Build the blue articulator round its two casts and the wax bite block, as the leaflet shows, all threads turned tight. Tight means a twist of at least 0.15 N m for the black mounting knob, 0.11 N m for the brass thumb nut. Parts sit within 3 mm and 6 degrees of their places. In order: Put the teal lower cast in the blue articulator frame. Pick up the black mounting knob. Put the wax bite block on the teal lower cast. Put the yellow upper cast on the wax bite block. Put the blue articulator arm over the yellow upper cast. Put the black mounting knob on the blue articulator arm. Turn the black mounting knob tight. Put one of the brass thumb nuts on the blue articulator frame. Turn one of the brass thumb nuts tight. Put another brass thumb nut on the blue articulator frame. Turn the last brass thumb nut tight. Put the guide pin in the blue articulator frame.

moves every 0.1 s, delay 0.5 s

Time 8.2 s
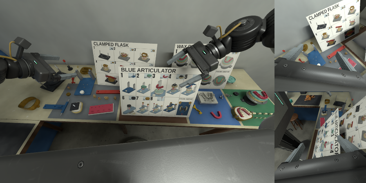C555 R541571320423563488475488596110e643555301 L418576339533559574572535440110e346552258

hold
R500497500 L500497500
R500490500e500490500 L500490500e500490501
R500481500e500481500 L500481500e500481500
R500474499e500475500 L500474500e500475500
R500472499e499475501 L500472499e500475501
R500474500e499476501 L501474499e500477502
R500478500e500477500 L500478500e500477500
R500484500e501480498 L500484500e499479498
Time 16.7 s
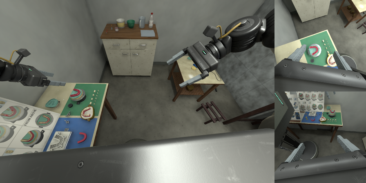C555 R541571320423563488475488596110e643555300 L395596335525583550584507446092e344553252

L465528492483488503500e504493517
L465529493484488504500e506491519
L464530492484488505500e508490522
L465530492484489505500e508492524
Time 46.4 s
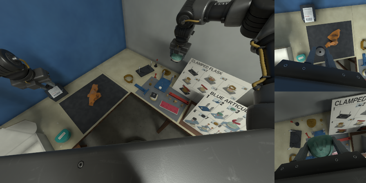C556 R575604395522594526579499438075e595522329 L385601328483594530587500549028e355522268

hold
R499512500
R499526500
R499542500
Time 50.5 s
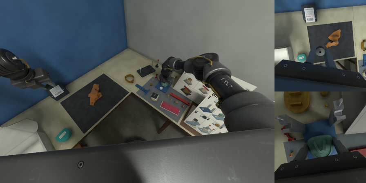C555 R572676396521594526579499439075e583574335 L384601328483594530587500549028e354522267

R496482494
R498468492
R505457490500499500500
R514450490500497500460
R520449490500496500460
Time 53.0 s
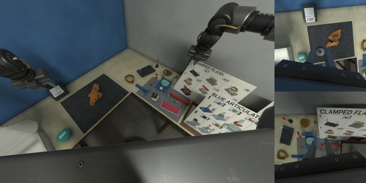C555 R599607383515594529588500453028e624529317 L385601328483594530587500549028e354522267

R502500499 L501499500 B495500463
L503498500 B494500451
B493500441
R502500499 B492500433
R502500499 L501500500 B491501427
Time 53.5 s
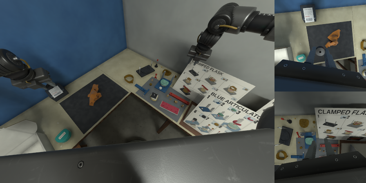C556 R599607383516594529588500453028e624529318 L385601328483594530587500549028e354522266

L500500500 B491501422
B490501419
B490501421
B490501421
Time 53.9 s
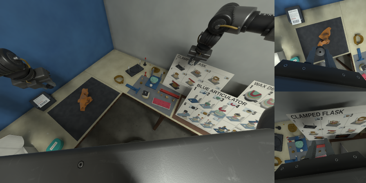C555 R599607383516594529588500453028e622529320 L385601328483594530587500548028e353522265

B491501426
B492501430
B493501440
B494500449
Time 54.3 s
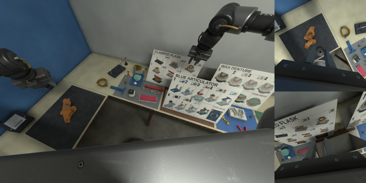C556 R600607382515594529588500453028e622529320 L385601328483594530587500549028e353522264

R498499500 B495500460
R498499500 L498500499 B496500471
R497499501 B498500484
R497500501 L498501498
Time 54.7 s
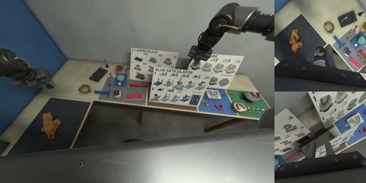C555 R600607382515594529588500453028e623529319 L385601329483594530587501549028e353522265

L498501499
hold
hold
hold
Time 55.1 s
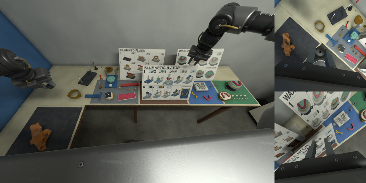C555 R599607382515594529588500453028e624529317 L385601328483594530587501549028e354522267

hold
R511508495500498500500e509501493
R522518490500496500500e519507486
R534528485500495500500
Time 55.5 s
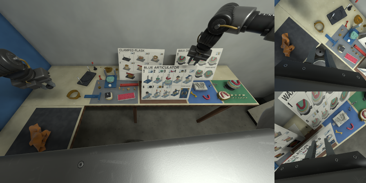C556 R599607383515594529588500453028e625529316 L385601328483594530587500549028e355522267

R541533482501494500500
R545535480501493500500
R545536480501493500500
R543535481501493500500
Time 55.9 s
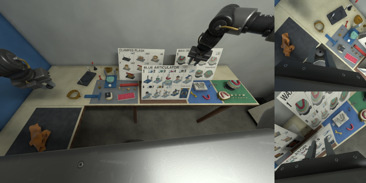C555 R602609382515594529589500455028e626529316 L385601328483594530587500549028e354522268

R542535481501493500500
R543535481501493500500
R544535481501493500500
R544535481501493500500
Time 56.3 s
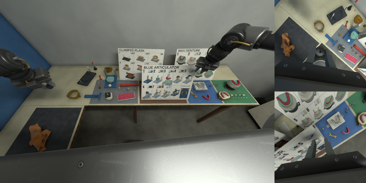C555 R617622375513594531593500463028e637537306 L385601328483594530587500548028e354522267

R544536481501493500500
R543536481501493500500
R542536482501493499500
R541537484502493499500
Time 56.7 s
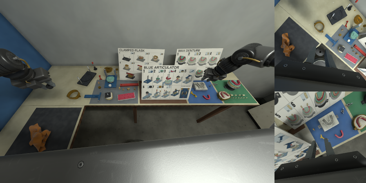C555 R635637367509594533596500472028e648546293 L385601328483594530587500549028e354522267

R538538487502494500500
R529534492501496500500
R517528498501497500500e496519506
R507516501
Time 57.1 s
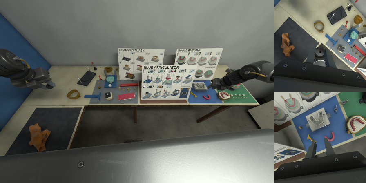C555 R652651359506594534598500482028e653553284 L385601328483594530587500549028e354522268

hold
R499499501
hold
hold
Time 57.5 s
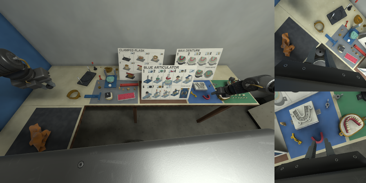C555 R665665355504593536599500489028e653559282 L385601328483594530587500549028e354522268

hold
hold
hold
R500500500
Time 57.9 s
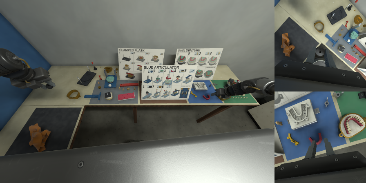C555 R667668355503593537599500490028e653562283 L385601328483594530587500549028e354522268

hold
hold
hold
R500510504
R500520508
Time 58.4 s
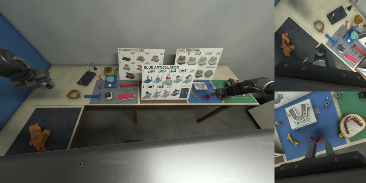C555 R667668355503593537599500490028e653562283 L385601328483594530587500549028e354522267

R500526510
R501524510
R501520508
R501514505
R501508502
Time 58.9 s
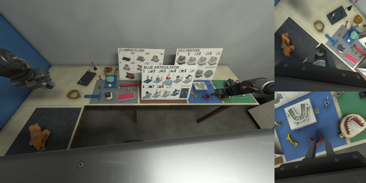C555 R667670356503593537600500490028e652563284 L385600328483594530587500549028e354522268

hold
hold
R500499500499500500472
hold
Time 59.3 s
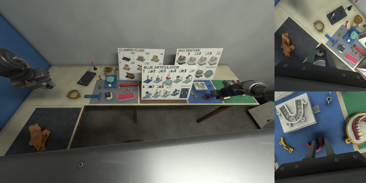C556 R667680360503593536599500490028e647570291 L385601328483594530587500549028e354522267

hold
hold
hold
hold
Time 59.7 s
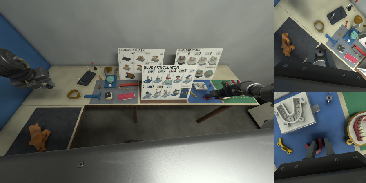C555 R667681360503593537599500490028e646572293 L385600328483594530587500549028e354522268

hold
hold
hold
R500500499
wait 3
R500486500
R499471500
R493456501500502500500
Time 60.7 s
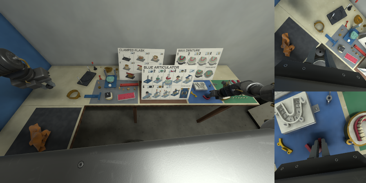C555 R667681360503593536599500490010e646572293 L385601328483594530587500549028e354522268

R485451502500504500500
R476449504500505500500
R469453505499506501500
R464456506498508501500
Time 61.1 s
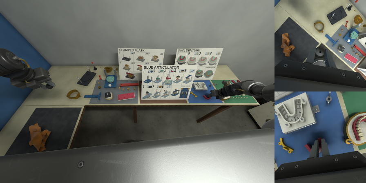C556 R667677360504593536599500490010e647571292 L385601328483594530587500549028e354522267

R462458507498509501500
R460460507499509500500
R458461507499509500500e494483513 Le500499500
R457462507499509500500e490482520
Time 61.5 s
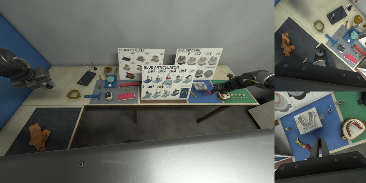C555 R661659361506593536599500485010e652560285 L385600328483594530587500549028e354522268

R457463507499509501500
R456463507499510500500
R456464507499510500500
R456463508499510500500
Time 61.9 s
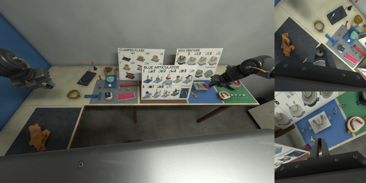C555 R645642363509594534596500473010e653553284 L385601328483594530587500549028e354522267

R456464507499509501500e474470531
R456464507499509500500e468457531
R459465506499509500500e466453527
R467471505499508500500e470464521
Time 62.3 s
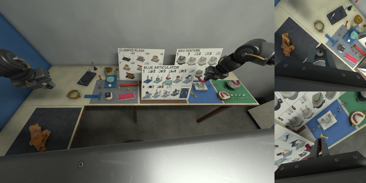C555 R628627366513594532592500461010e649547292 L385601328483594530587500549028e354522268

R476479503499506500500e478476514
R488490502e487488508
hold
hold
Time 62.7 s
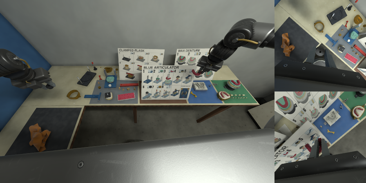C555 R611613369517594530586500450010e639535303 L385601328483594530587501549028e354522268

hold
hold
B501500503
B503500511
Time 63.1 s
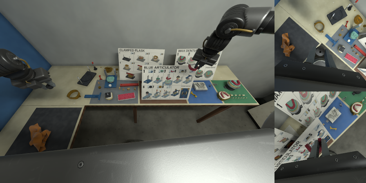C555 R603606370519594528583500444010e630524310 L385601328483594530587500549028e355522268

B507500524
R498500501 L499501500 B511500537
B514501549
L497502500 B517501559
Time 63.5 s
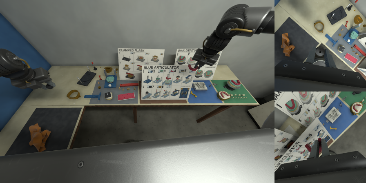C555 R603606370519594528583500444010e630524310 L385601328483594530587500549028e354522268

R497499501 B519501568
L498500499 B521501574
R499499500 B522502577
B523502581
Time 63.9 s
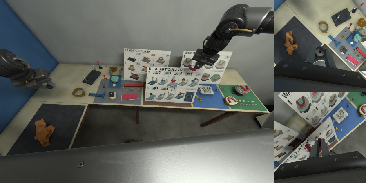C555 R603606371519594528583500444010e631524307 L384601328483594530587501549028e354522270

R499500501 B523502579
B523502576
B521502572
B519501566
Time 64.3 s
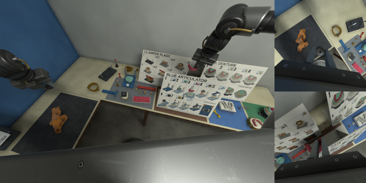C555 R603606371519594528583500444010e632524305 L384601328483594530587500549028e355522270

R501499498 B516501557
R502499497501500500500 B514501548
B511501537
L501499500 B507500523
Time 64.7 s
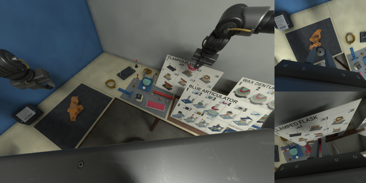C556 R602606371519594528583500444010e632524305 L384601328483594530587500549028e355522270

R502500499 L502499501 B503500510
R503500498
hold
hold
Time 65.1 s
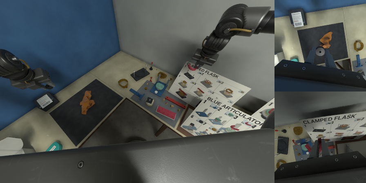C555 R603606371519594528583500444010e631524308 L384601328483594530587500548028e355522268

L500500500
hold
hold
hold
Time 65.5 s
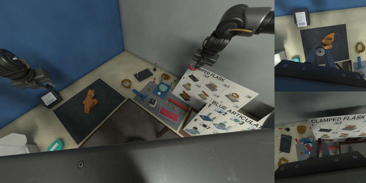C556 R603606370519594528583500444010e630524310 L385601328483594530587500548028e354522267

hold
R493511500500502500500
R484523502500503500500
R475536504500505500500
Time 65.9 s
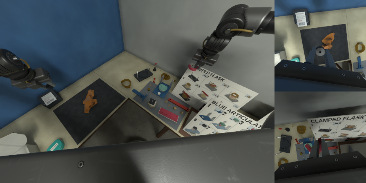C556 R603606370519594528583500444010e630524310 L385601328483594530587500549028e354522267

R471542506500506500500
R469546505500507500500
R468546505501506500500
R469546504501506500500e465525526
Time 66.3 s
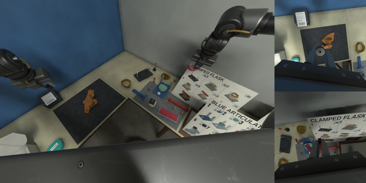C555 R601608371520594528582500443010e629525311 L385601328483594530587500549028e354522268

R469546504501506500500
R470546504501507500500
R471547504501507499500
R472547504501506500500
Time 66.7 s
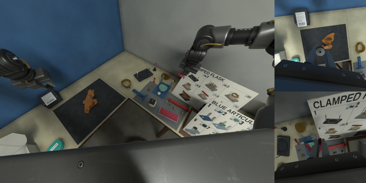C556 R590625373522594526577500436010e620533321 L385601328483594530587500549028e354522267

R474546504501505500500
R482539502501504500500
R489529501
R496515501
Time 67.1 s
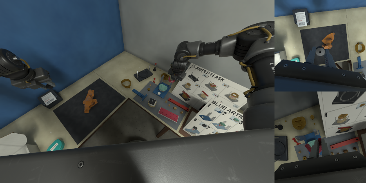C555 R578644375525594525570500429010e606544331 L385601328483594530587500549028e354522268

R499505500
hold
hold
hold
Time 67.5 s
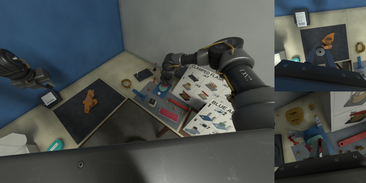C556 R569661376527593524565500424010e592558336 L385601328483594530587500549028e354522267

R500507500
R500514500
R500516500e495509500
R500511500e494504501
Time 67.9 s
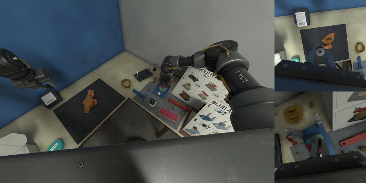C555 R568664376527593524566500424010e590561336 L385601328483594530587500549028e354522268

R500506500e498503500
Re499503500
hold
hold
R500501499499500500514
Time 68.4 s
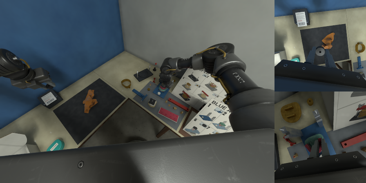C555 R568668376527593524566500425010e589564336 L385601328483594530587500549028e354522268

hold
hold
hold
R500498499
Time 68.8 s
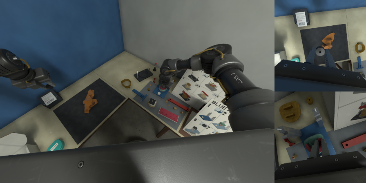C555 R568669376527593524566500424010e589565336 L385601328483594530587500549028e354522268

R495490495500499501500
R488482488500498501540
R477481476499494501540
R469486466499491500540
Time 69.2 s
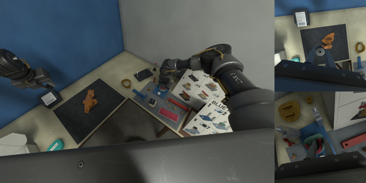C555 R568670376527593523566500424024e588565336 L385601328483594530587500549028e354522267

R463490460498489501532
R462493459498488501500e483496504
R462494458498488501500e478495505
R463496458498488501500
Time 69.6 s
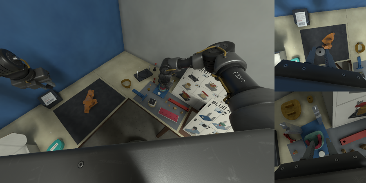C556 R565665373526594524567500426045e589562336 L385601328483594530587500549028e354522267

R462498459498488501500
R464502461499488501500
R474509472499491501500
R485513484499494500500
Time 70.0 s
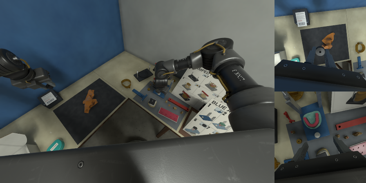C555 R550661357521594526578500437084e585560337 L385601328483594530587500549028e354522268

R494511494
hold
R500501500
hold
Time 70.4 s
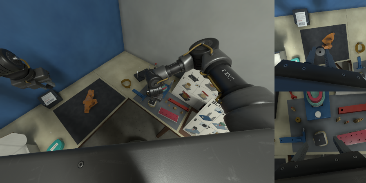C555 R536661342515595528587500451084e574560339 L385601328483594530587500549028e354522268

hold
R502509502
R503519506
R505527508
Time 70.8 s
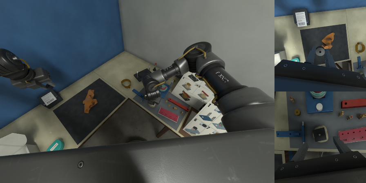C556 R533664339514595527589500454084e569564338 L385601328483594530587500549028e354522267

R504527508
R504524507
R503520506e503510498
R503517505501499501500
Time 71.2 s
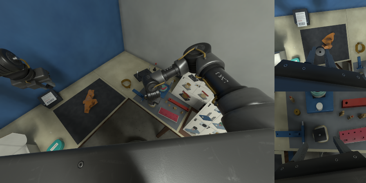C555 R534667340514595527589500454084e570565339 L385601328483594530587500549028e354522268

R502514504
R502509502
hold
hold
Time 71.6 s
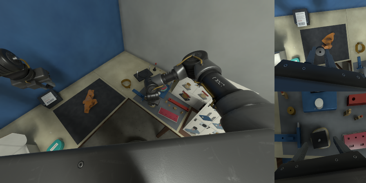C555 R535677343515595527589499454084e571573337 L385601328483594530587500549028e354522267

R500499499500500500477
hold
hold
hold
